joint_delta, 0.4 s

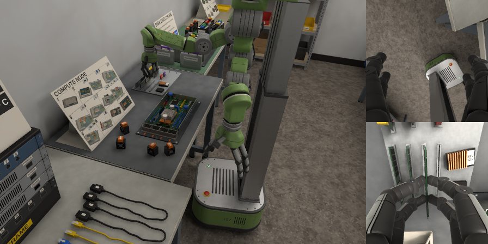R joints -2 6 45 52 133 130 -32, 559 -182 82, 0 0 -100, -97 23 0, 0, tips 19 -8 146, 18 7 146, -18 7 146, -18 -8 146. L joints 85 -15 76 55 68 -157 127, 115 607 179, 0 0 -100, 81 -58 0, 126, tips 18 74 147, 18 -74 147, -18 -74 147, -18 74 147. Torso joints 757. Base. Camera 197 1362 863, 8 -81 -58, -99 -13 4

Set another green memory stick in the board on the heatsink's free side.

R417400599565426607506500t500508496i500488495m500487494r500513494 B500500500
